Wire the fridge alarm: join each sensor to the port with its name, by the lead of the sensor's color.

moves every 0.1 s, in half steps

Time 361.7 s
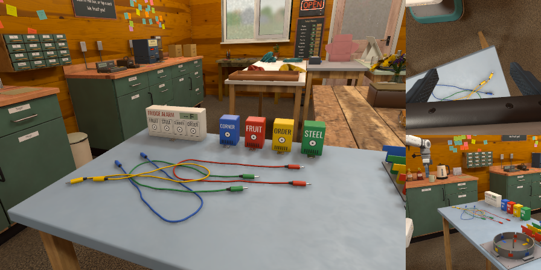C522 R405508327500600499422501563110e426439237

R500500500500500500460
R505504507501498498460
R512510516503492499460
R522520530505484496460
R533530543507478495460
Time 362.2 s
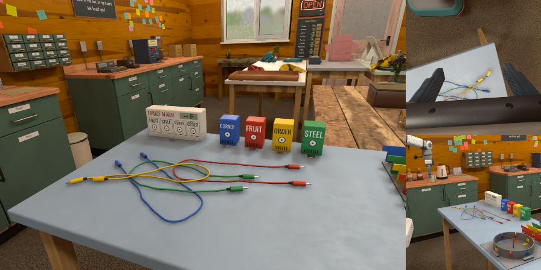C522 R409511332502600502417501556086e425439239

R540538556510474494460
R547544567511470492460
R550546571513466493460
R551548574515464494465
R551548574515464494500
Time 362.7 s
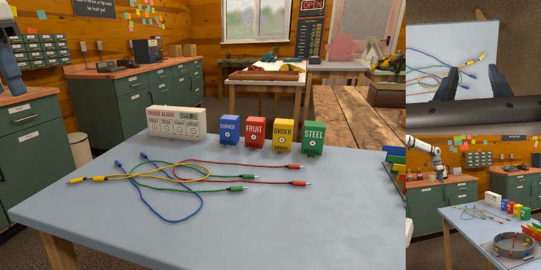C522 R421523349504599513405500531041e425440250

R551548574515464494500
R550546576515464497500
R551546574517466498500
R551546574517466498500
R548546575516464500500
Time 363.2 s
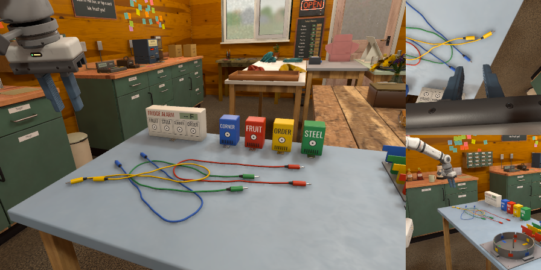C522 R433535368500596527400500500028e428444264

R548546575516464500500
R547546572516464500500
R547546572515466502500
R546546574514466503500
R546548574514464503500
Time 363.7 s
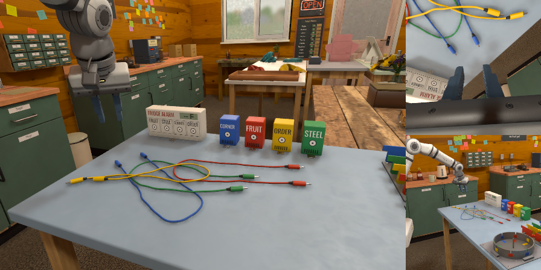C522 R445548387488592537405500469028e436452281

R545546571516464504500
R542542564515468506500
R539538558512470507500
R529530546509476505500
R522522535507482504500
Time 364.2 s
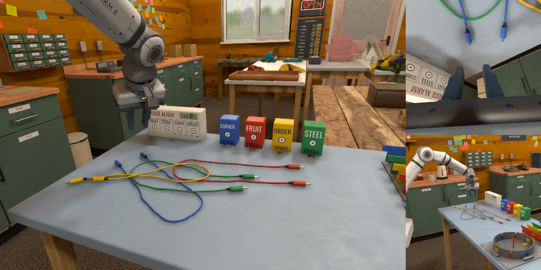C522 R455558402473587540416499445028e446464297

R512510520504490500500
R505504507503496499500
hold
hold
R500502500
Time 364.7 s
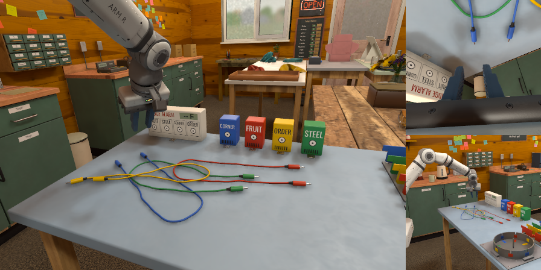C522 R456559404471587541418500443028e448467299

R497514501
R495530502
R494550503499498502500
R494560503
R495556502
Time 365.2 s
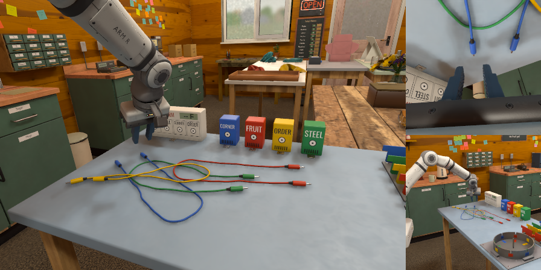C522 R455570404470587540419499442028e449471303

R496540500
R497522498
hold
hold
hold
hold
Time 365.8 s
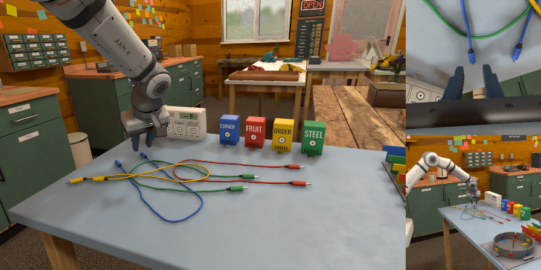C522 R454574404470587540419499442028e449473304

R503508499
R504518497
R504524497501498498500
R501524498
R501522498500500500500
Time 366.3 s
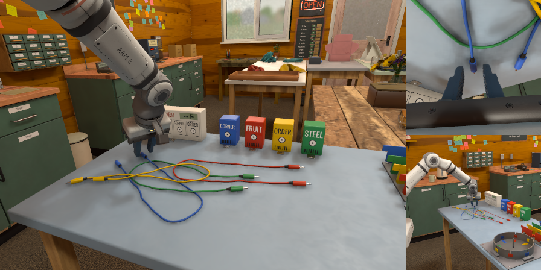C522 R455578404471587541419500441028e449474306

R500522500
R500512500
hold
hold
R498502499500500500472
hold
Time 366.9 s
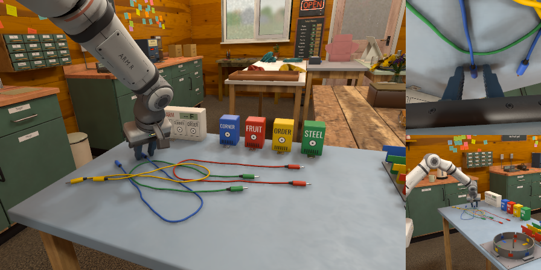C522 R455580404471587541419500441027e450476307

hold
hold
hold
hold
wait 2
R502486501
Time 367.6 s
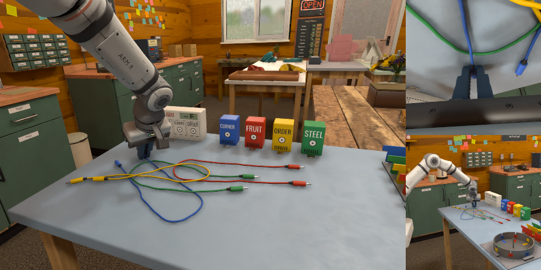C522 R455580403470587540419500441009e450476307

R503468502
R513448498500506500500
R526442494500514500500
R543450489502524501500
R558466486502530501500
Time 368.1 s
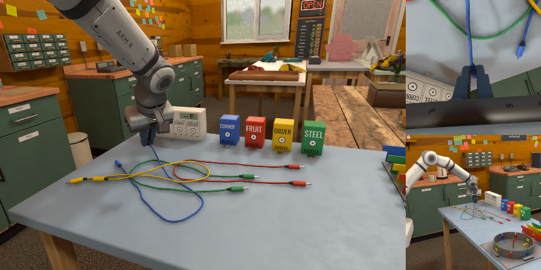C522 R460569403474586543414500449009e450470301

R570482486502536501500
R573492483502538501500
R576498483502540501500
R576498483502540501500
R577502481501540498500
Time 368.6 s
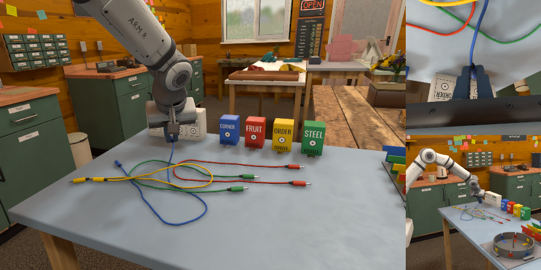C522 R479567399489585551402499481009e454466296

R576500483501540498500
R576500483503540499500
R576502487503540499500
R576506499501538498500
R573512513500538500500
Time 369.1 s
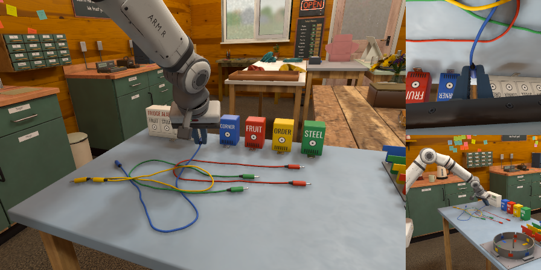C522 R498568396509585553401500516009e458467295

R562520532500534500500
R551522544503528499500
R535520544503518499500
R521516537500510500500
R509508521500504500500
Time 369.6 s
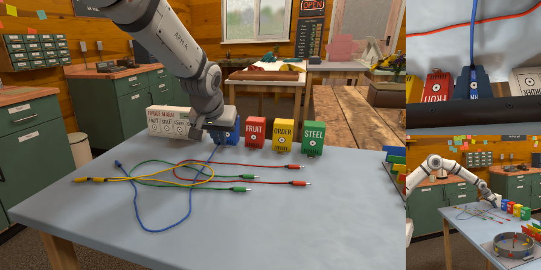C522 R510573405519584550407500536009e462477303

hold
R500498500
hold
R501500503
R504500509
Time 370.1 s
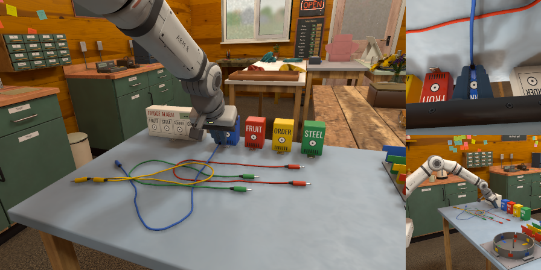C522 R510573406520584550407500537009e463478304

R509500517500502500500
R512500520
R511498522
R508498518
R507500513
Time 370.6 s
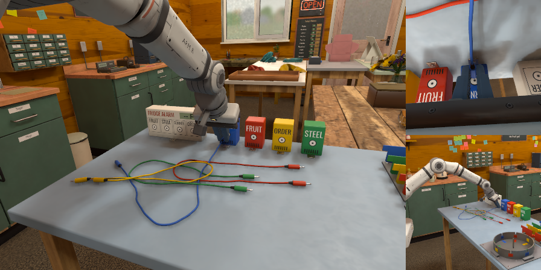C522 R513573411520584550407500537009e464483306

R504500509500500500500
R504498509
R505498512
R505500512
R504498509
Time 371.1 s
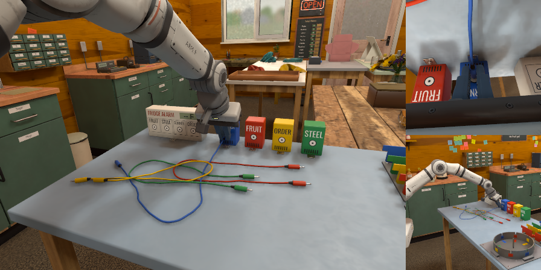C522 R514573414520585549407500537009e465485308

hold
hold
R501498503503500499500
hold
hold
hold
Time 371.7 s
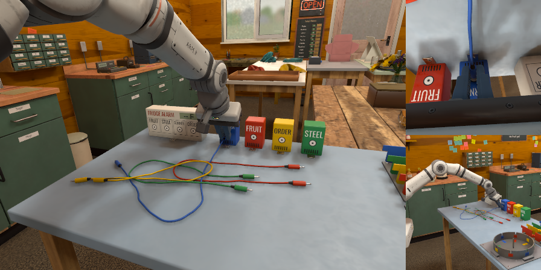C522 R514573414520584550407500537009e465486308

R502498508
R506498515503500499500
R507498520504500497500
R508498523
R510498524506500497500
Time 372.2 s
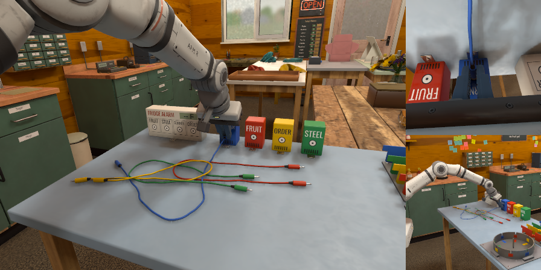C522 R515573416520585549407500537009e465488310

R511498529
R513496530
hold
hold
R506498515505500498500
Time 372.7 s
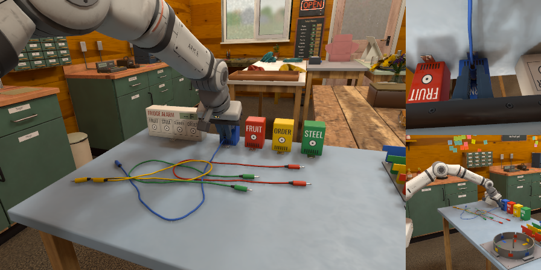C522 R515573416520585549407500537009e465489310

R500500500501500498500
R499500497500500500500
hold
R499500497
hold
R499500497500500500517
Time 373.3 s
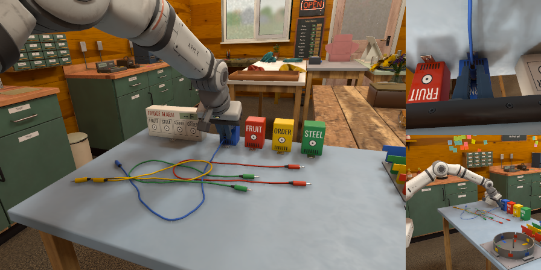C522 R515573416520585549407500537009e465487309

hold
hold
hold
R499496497
R494488490
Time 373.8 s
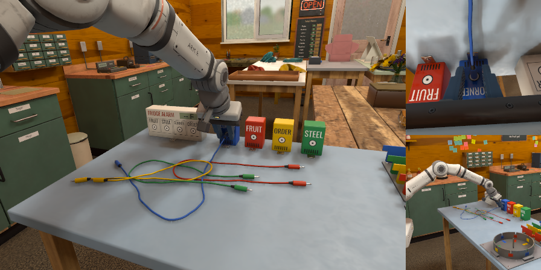C522 R514573415520585549407500537026e465487309

R489476478
R479466468498494499500
R467460461498488499500
R457468462500478500500
R448480469500470500500
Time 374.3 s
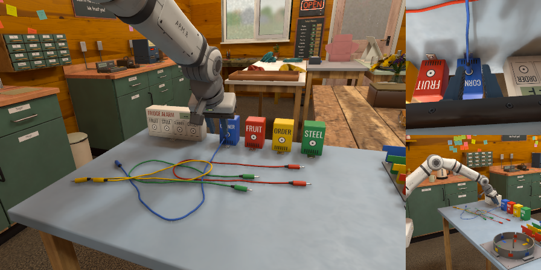C522 R508565408516585550404500529026e461476302

R446492477499464502500
R442496481499462502500
R442498481500462500500
R442500481498460499500
R443502482498460499500
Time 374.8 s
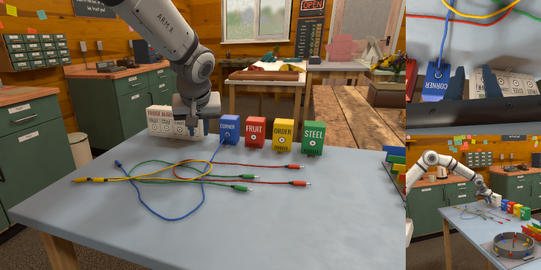C522 R494564402499585552400500497026e459469297

R444502481497460501500
R443500480499460502500
R443500480500460500500
R443500480500462500500
R443500480498462499500
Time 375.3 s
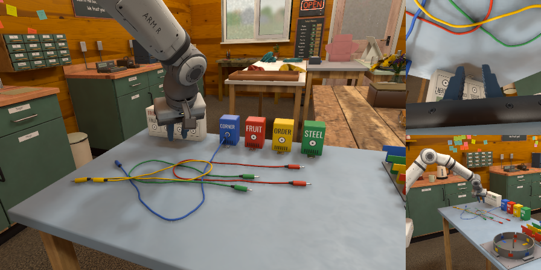C522 R479565397481586548407500463026e456467295

R443500480498460499500
R443500480500460500500
R444500478500460500500
R445500479500462500500
R445500479498462499500
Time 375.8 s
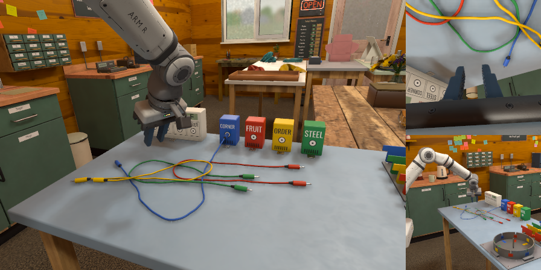C522 R464565391466586538426501433026e453465295

R444502478497460501500
R445500476498460499500
R446500477500462500500
R446500477500462500500
R446502477500460500500
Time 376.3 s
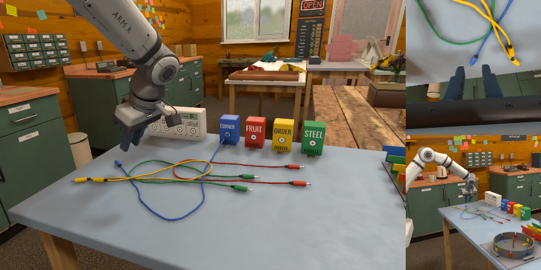C522 R450565385455586524453500412026e450465296

R446502477498460499500
R445500476498462499500
R446500477500462500500
R446502477500460500500
R448506478500460500500
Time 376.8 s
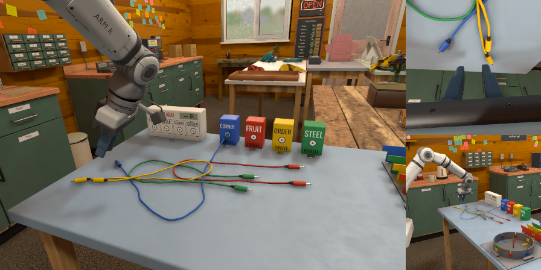C522 R436565379450586507487500401026e445466298

R448510478500462500500
R453512478500466500500
R459514479498470499500
R469512485498476499500
R480510491500484500500
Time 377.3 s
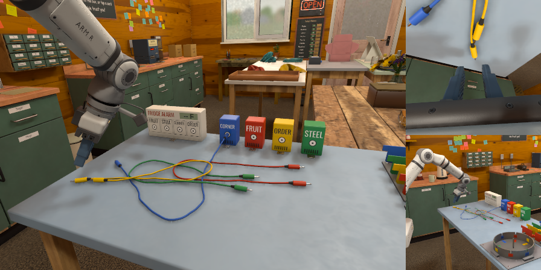C522 R425568374451587492516500401026e440467301

R489506496500492500500
R497502498
hold
hold
hold
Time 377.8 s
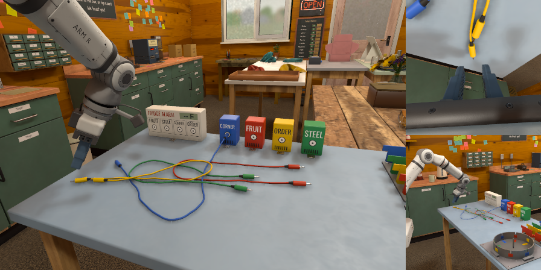C522 R424569374451587490519500402026e439468302

R500510500
R500522500500498500500
R500530500
R500530500
R500528500
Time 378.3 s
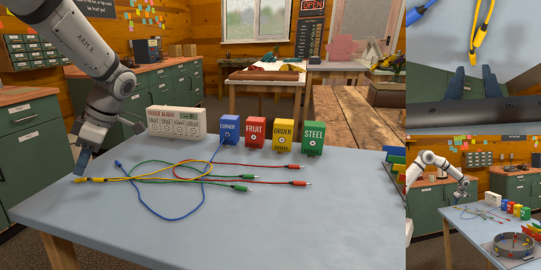C522 R424574374451587489520500402026e440470304

R502526501
R500524500502498501500
R501520498
R500512500500500500500
hold
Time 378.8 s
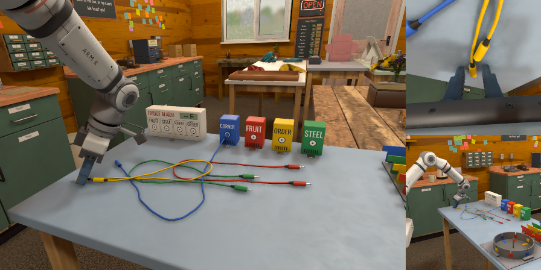C522 R424580374451587490521500402026e440472306

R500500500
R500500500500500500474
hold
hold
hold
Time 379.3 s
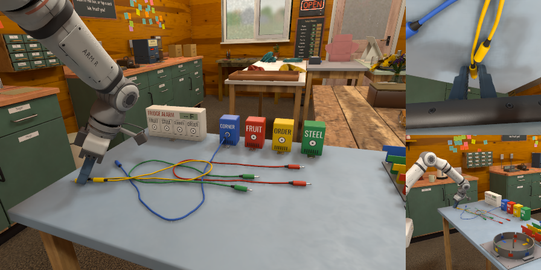C522 R424580374451587489521500402011e440473306

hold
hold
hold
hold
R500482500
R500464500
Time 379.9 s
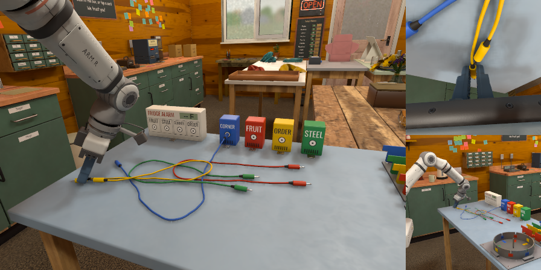C522 R424579374451587489521500402009e440472306

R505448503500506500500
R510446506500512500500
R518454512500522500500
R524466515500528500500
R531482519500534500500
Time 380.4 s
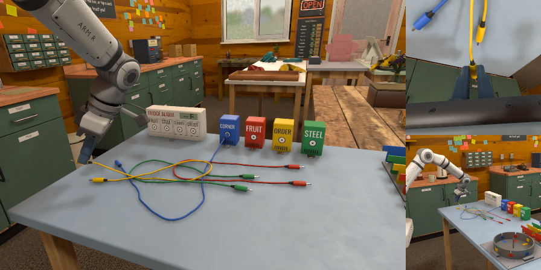C522 R427567376450587496507500400010e441467300

R534492521500538500500
R535498524500540500500
R535498524500540500500
R535498524502540501500
R535500524502540501500
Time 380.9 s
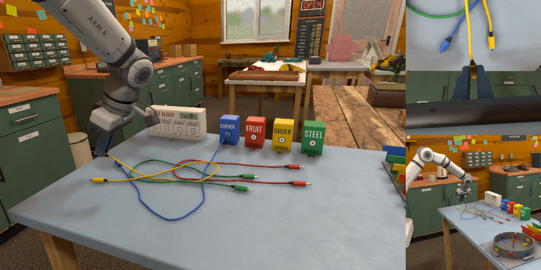C522 R436566382452587514472500404009e444465298

R538500523500542500500
R536500522500540500500
R536500522500540500500
R538500523500540500500
R538500523500540500500
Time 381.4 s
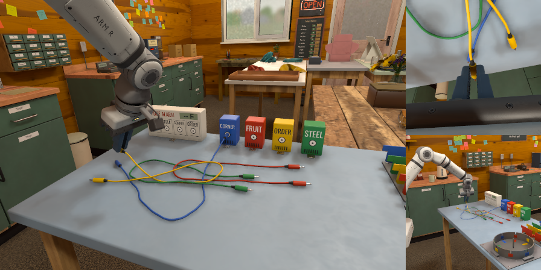C522 R446567389460587530440500420009e447464296

R537500520500540500500
R537500520500540500500
R538500521500540500500
R540498522501540498500
R538498521501540498500
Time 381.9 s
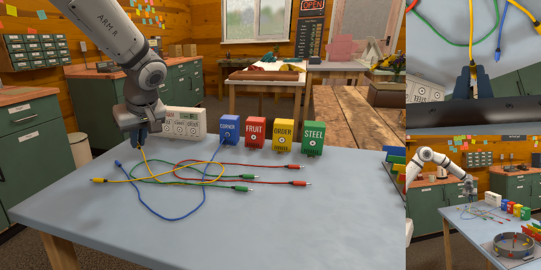C522 R456567394473587542416500446009e448464295

R538498521500540500500
R538500521500540500500
R539500520500540500500
R538500519500540500500
R538500519500540500500
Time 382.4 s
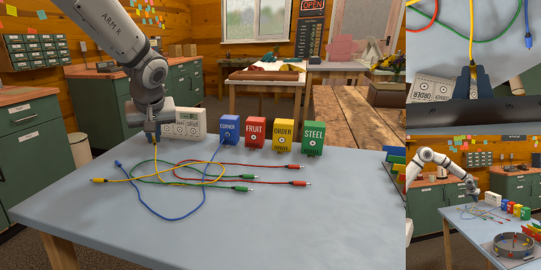C522 R466567400490587549402500479009e448465296

R539502520500540500500
R541502521500540500500
R540502522500540500500
R542506532500542500500
R543512542500540500500
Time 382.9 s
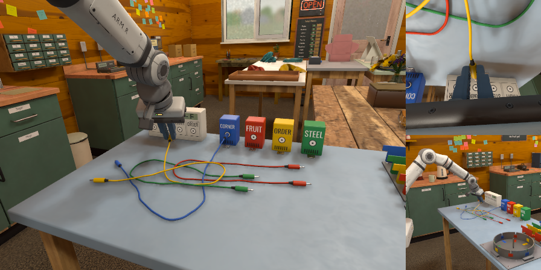C522 R476568406507587549401500515009e448468300

R543518554500536500500
R540522559503528499500
R530522553503520499500
R519516540500512500500
R509506521500506500500
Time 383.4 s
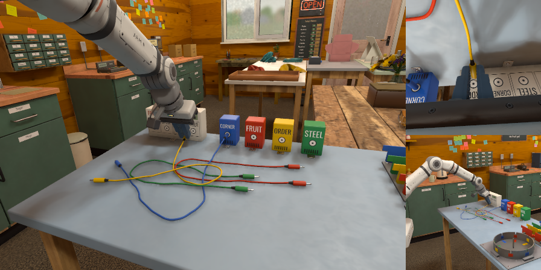C522 R485573419518587546407500537009e450481311

hold
hold
hold
R495500488
R489500474
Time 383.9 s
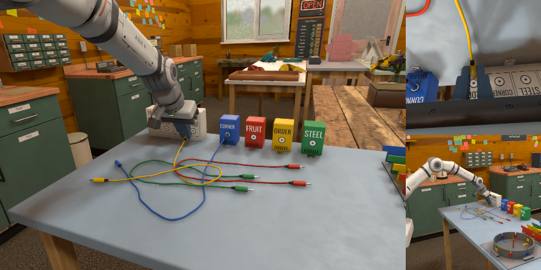C522 R485573419519587546407500537009e450481311

R485498462
R482498458497500501500
R480498457494500503500
R479494459488500505500
R479490463482500508500
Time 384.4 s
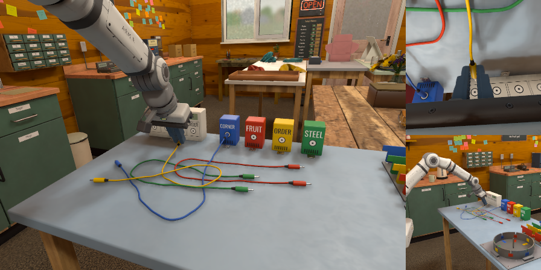C522 R480572409517589543407500537009e448474305

R479490468476500510500
R482500474479500509500
R486512481483500506500
R492524489
R496532495495500502500
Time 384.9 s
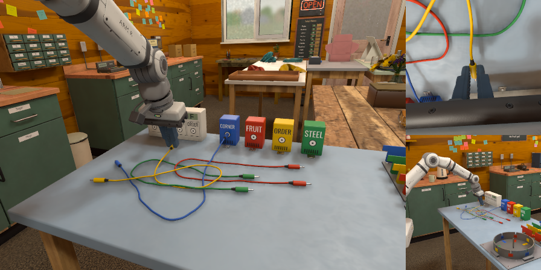C522 R477573403512595529407500537009e448474306

R499534497
R500530500499500502517
R500518500
hold
hold
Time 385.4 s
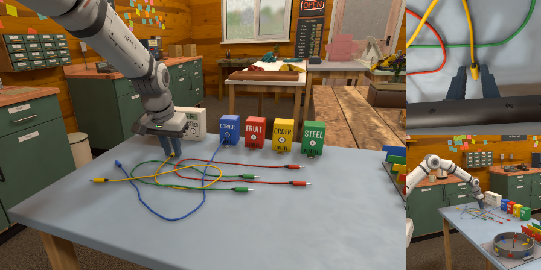C522 R476580403510596527407500537025e448477308

hold
hold
hold
hold
hold
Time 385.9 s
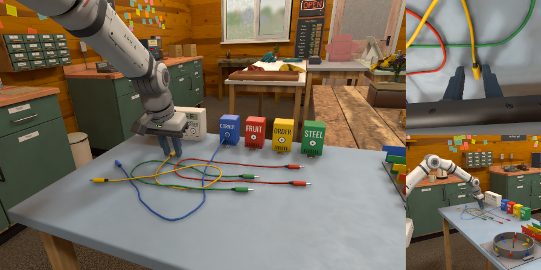C522 R476580403511596527407500537026e448477308

hold
hold
R500498500
R500486500
R500474500501500498500
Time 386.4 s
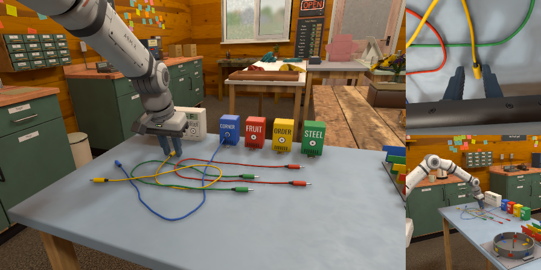C522 R476579403511596527407500537026e448477308

R498462499504500497500
R497462498505500498500
R497466498511500497500
R497476498516500493500
R496484500519500490500
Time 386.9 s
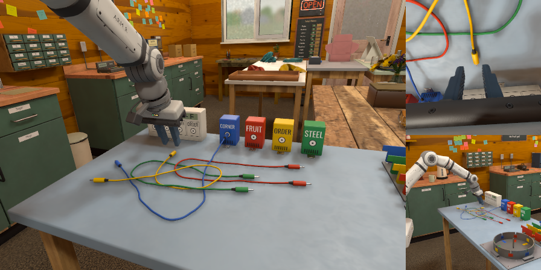C522 R476571402514593534407500537026e446471303

R496490500521500491500
R496494500517500494500
R497496501514500496500
hold
R500500500
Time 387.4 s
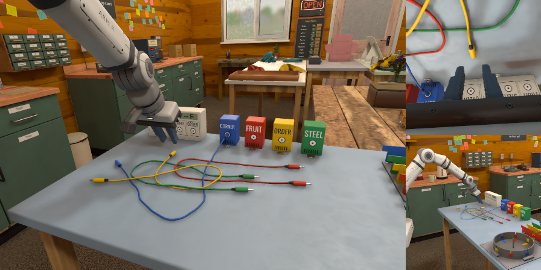C522 R475569403518587546407500537026e445467299

hold
hold
R500506500497498501500
R500516500492494502500
R501526503489492503500
R502528505488492505500
